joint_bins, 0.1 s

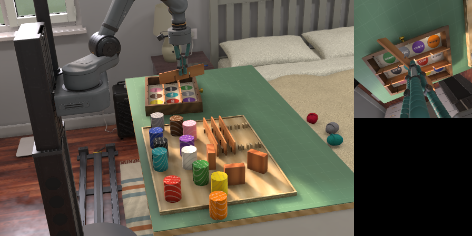R joints -50 30 25 109 -15 53 -10, 491 234 130, 2 -1 -100, 28 -96 1, 10. Torso joints 799. Base. Camera 157 -1715 861, 14 89 -44, 98 -18 -5

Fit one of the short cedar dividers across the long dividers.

120 126 132 121 126 131 152 0 128 128 128 128
